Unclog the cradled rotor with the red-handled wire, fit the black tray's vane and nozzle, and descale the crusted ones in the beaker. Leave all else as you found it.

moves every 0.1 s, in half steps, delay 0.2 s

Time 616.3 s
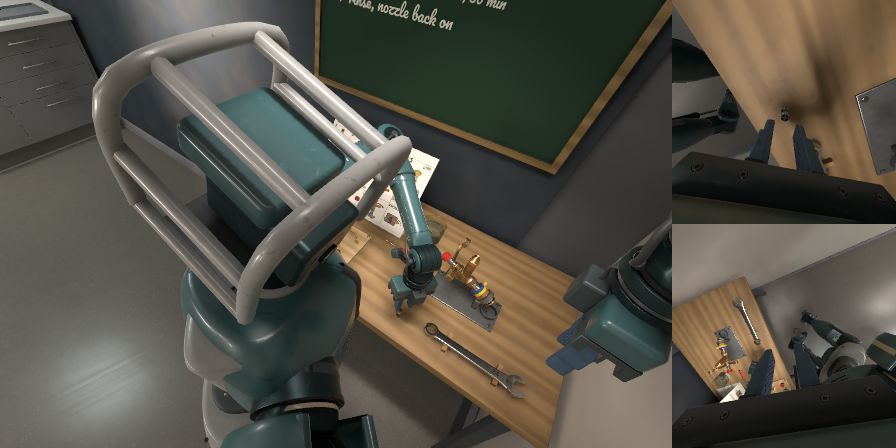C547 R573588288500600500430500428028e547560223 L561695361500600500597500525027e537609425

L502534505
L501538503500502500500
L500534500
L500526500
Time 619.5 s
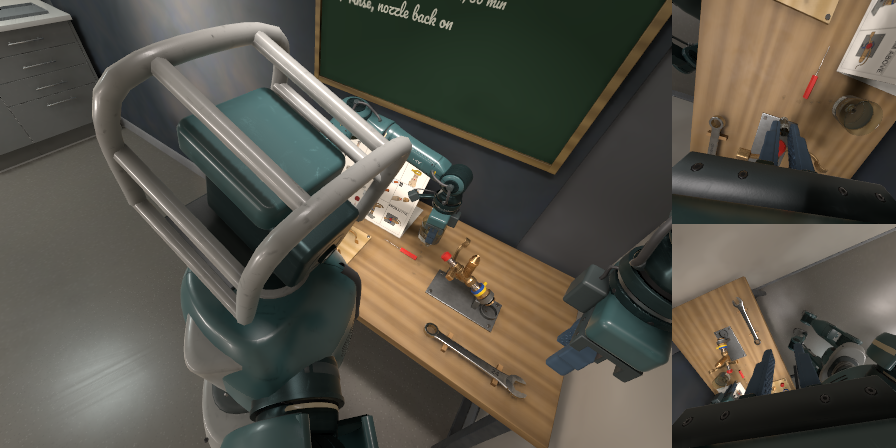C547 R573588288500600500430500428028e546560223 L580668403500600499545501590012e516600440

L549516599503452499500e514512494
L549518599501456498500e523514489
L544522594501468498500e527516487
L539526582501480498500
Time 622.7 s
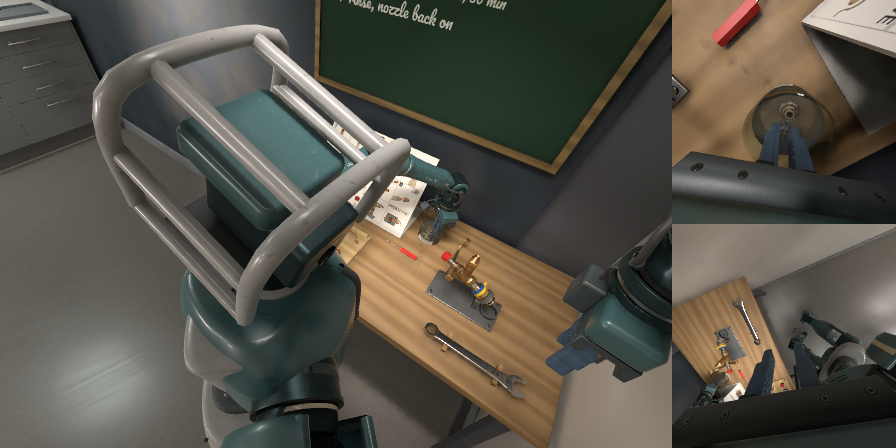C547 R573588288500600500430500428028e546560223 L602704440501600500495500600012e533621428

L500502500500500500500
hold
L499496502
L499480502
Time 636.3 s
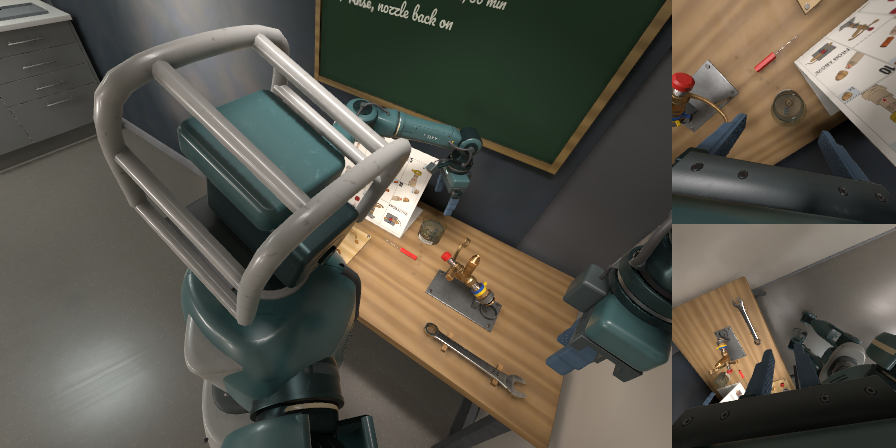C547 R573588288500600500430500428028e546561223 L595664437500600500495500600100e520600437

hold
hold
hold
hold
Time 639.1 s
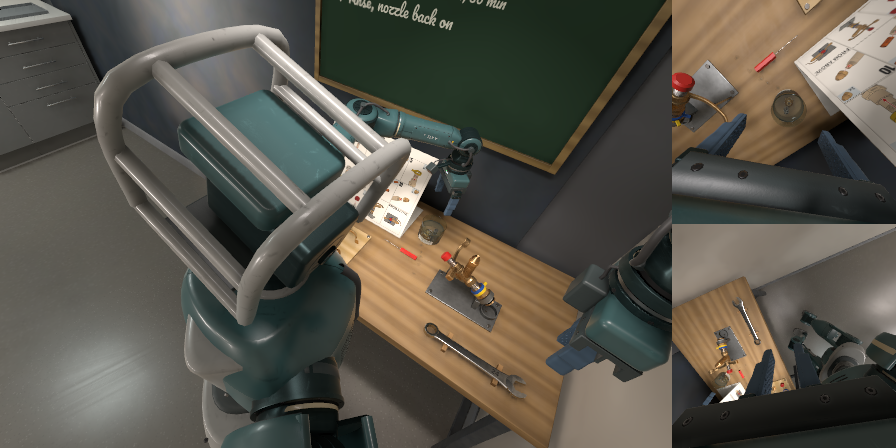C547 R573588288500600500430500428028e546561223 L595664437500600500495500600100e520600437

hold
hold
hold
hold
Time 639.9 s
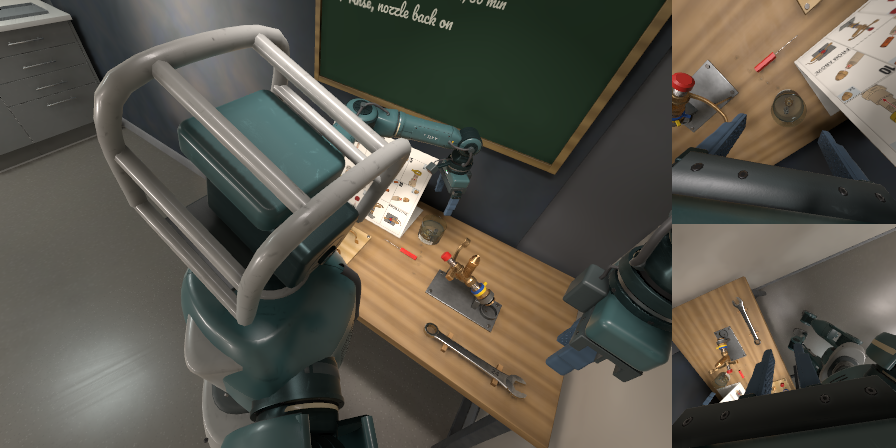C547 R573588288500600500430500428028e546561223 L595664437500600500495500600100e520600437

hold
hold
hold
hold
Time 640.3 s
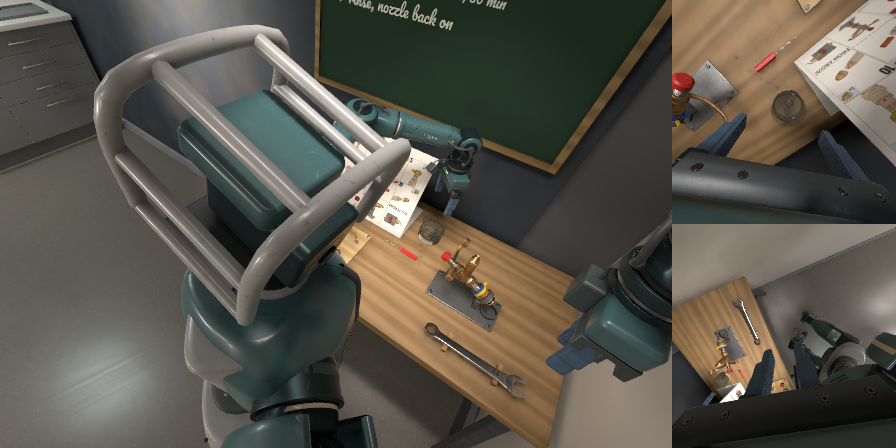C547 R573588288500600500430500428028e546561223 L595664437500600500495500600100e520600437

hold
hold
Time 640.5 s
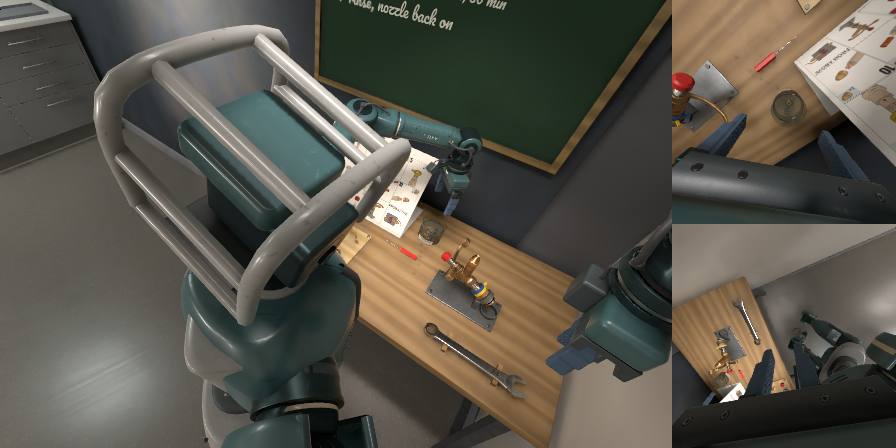C547 R573588288500600500430500428028e546561223 L595664437500600500495500600100e520600437

hold
hold
hold
hold
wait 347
done
